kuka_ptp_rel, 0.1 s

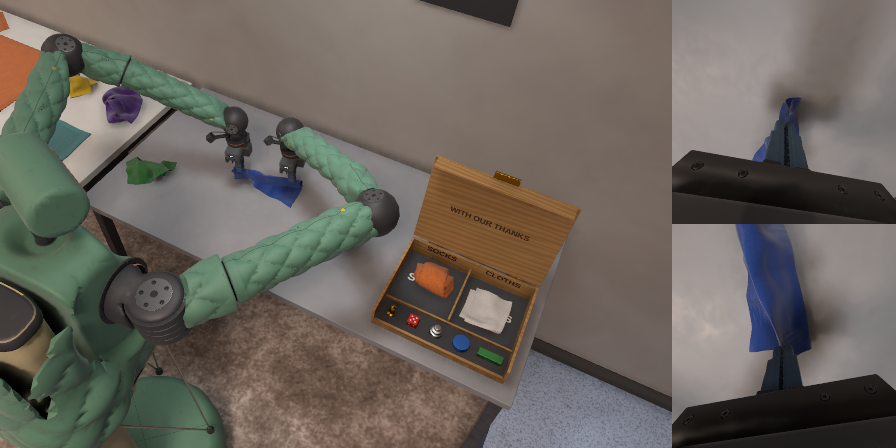R joints 96 40 -108 99 -88 76 138, 807 -179 868, 0 0 -100, 98 18 0, 2. L joints 107 21 -122 98 -78 63 -10, 772 0 868, 0 0 -100, 98 18 0, 3. Torso joints 625. Base. Camera -353 -814 2258, 58 23 -78, 42 -91 4

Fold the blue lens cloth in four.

R: PTP_REL {A1 -0.04, A2 -0.15, A3 -0.29, A4 -0.11, A5 -0.04, A6 -0.31, A7 0.03}
R: GRIP(0.2)
L: PTP_REL {A1 -0.17, A2 -0.14, A3 -0.31, A4 -0.16, A5 -0.09, A6 -0.36, A7 -0.04}
L: GRIP(0.0)
SET_torso({t1 4.2})
